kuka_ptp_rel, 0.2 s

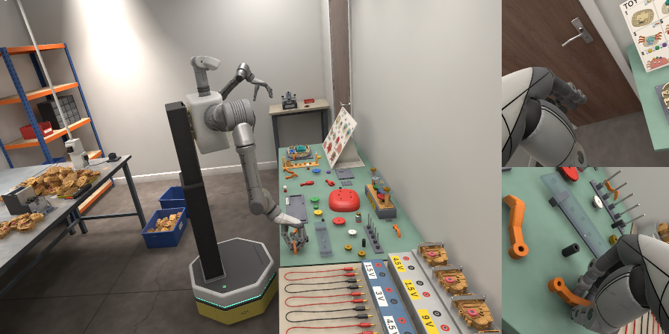R joints 47 109 -137 96 -68 -34 169, 199 -730 20, -8 -30 -95, 96 -27 0, 6, tips 16 38 134, 26 60 136, 7 59 135, -11 44 69. L joints 15 74 18 132 73 -97 40, 499 452 378, 0 0 -100, -100 0 0, 104, tips 9 10 133, 25 -112 135, 7 -113 135, -11 -113 131. Torso joints 763. Base. Camera -144 -1706 807, 20 90 -38, 95 -27 -15

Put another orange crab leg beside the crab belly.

R: PTP_REL {A1 0.15, A2 0.41, A3 0.15, A4 0.20, A5 -0.18, A6 0.34, A7 -0.10}
R: GRIP(0.0)
R: SET_index({index_x -0.6, index_y -1.2, index_z -0.2})
R: SET_middle({middle_x 0.0, middle_y -1.0, middle_z -0.2})
R: SET_ring({ring_x 0.0, ring_y 0.1, ring_z -2.7})
